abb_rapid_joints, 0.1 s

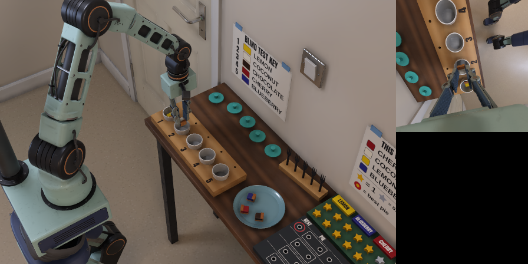R joints -27 28 -15 112 10 41 98, 467 117 917, 1 0 -100, -100 2 -1, 22. Torso joints 363. Base. Camera -136 -929 2164, 36 57 -74, 83 -56 -2
MoveAbsJ [-27.4,28.4,-14.8,111.8,10.2,40.7,97.6], vmax, fine, tool0;
g_MoveTo 21.8;
Set_torso [362.6];
Set_base [0.0,0.0,0.0];

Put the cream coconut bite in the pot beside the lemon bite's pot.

MoveAbsJ [-27.1,29.3,-14.5,112.0,10.5,39.6,97.1], vmax, fine, tool0;
g_MoveTo 21.6;
